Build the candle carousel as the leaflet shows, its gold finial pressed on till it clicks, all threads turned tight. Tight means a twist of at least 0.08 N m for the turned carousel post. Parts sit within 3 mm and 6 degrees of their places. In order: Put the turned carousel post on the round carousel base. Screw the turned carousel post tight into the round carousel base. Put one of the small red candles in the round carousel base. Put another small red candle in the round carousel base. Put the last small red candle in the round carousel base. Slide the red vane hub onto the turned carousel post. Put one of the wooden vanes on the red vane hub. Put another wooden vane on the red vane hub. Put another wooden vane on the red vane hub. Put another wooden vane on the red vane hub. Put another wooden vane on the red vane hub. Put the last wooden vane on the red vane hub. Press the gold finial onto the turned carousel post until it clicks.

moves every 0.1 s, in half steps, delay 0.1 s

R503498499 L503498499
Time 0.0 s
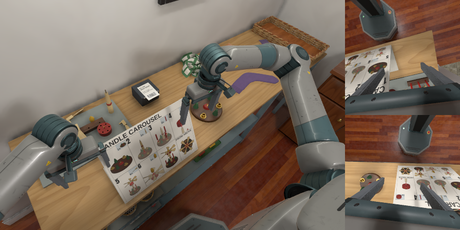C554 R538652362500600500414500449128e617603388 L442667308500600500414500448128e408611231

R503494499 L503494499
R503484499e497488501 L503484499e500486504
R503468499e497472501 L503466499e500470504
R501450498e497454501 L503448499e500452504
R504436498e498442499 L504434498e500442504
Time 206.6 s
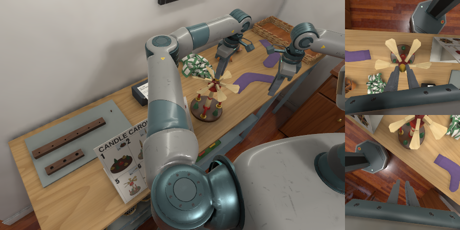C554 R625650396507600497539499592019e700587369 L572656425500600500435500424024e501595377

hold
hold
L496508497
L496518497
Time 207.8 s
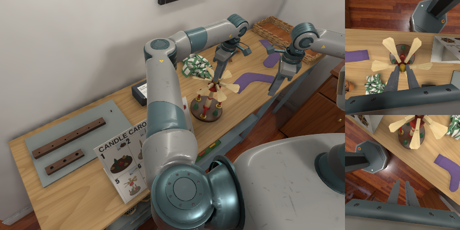C554 R625650396507600497539499592019e700587369 L571661425500600500435500424024e500598377

L500516498
L498514498
L499514496
L497516496
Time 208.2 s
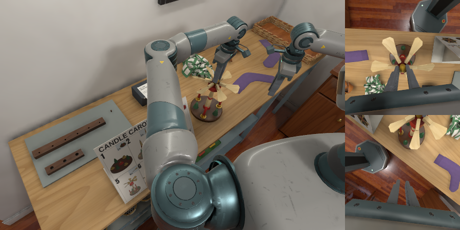C554 R625650396507600497539499592019e700587369 L571663425500600500435500424024e501599377

L496520497
L496524497
L498524498
L496522497
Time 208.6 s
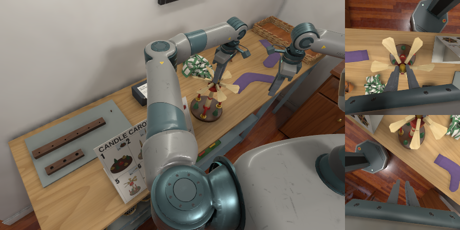C554 R625650395507600498539499592019e700587369 L571663425500600501435501424023e501599376

L496516497
L496508497
L496502497
L496496497
L497492496
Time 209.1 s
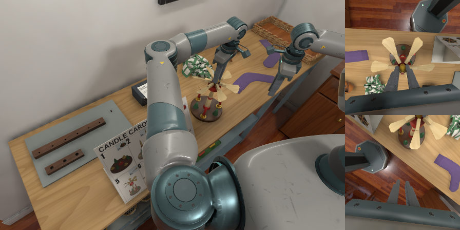C554 R625650396507600497539500592019e699588369 L571663425500600500435500424023e501599377

L497488496
hold
hold
hold
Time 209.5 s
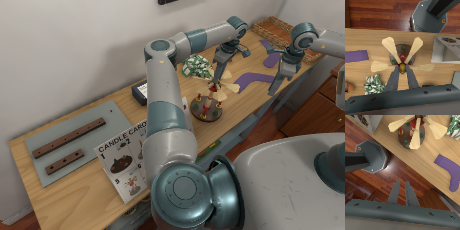C554 R625650396507600497539500592019e700588369 L571662425500600500435500424024e500599377

hold
hold
L499502496500504500500
L499506496500508500500
hold
